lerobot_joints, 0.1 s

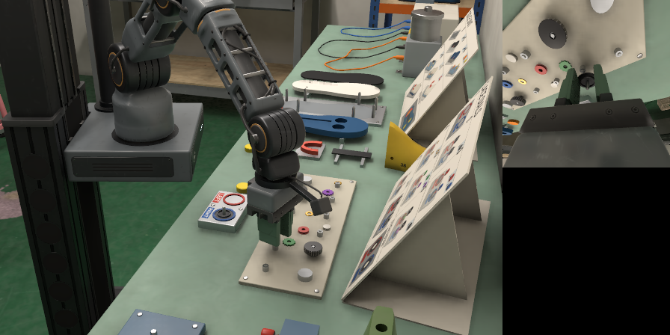R joints 54 42 87 0 50 -20, 365 -425 900, 1 -1 -100, -57 -82 0, 26. Torso joints 502. Base. Camera 344 -1276 1469, -2 89 -46, 100 2 -1
{"j1.pos": 54.3, "j2.pos": 42.3, "j3.pos": 87.0, "j4.pos": 0.0, "j5.pos": 50.2, "j6.pos": -19.6, "grip.pos": 27, "t1.pos": 501.7, "forward.pos": 0.0, "left.pos": 0.0, "turn_left.pos": 0.0}

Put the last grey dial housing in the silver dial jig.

{"j1.pos": 53.0, "j2.pos": 35.0, "j3.pos": 99.8, "j4.pos": 0.1, "j5.pos": 45.1, "j6.pos": -23.9, "grip.pos": 18, "t1.pos": 501.8, "forward.pos": 0.1, "left.pos": 0.0, "turn_left.pos": 0.0}
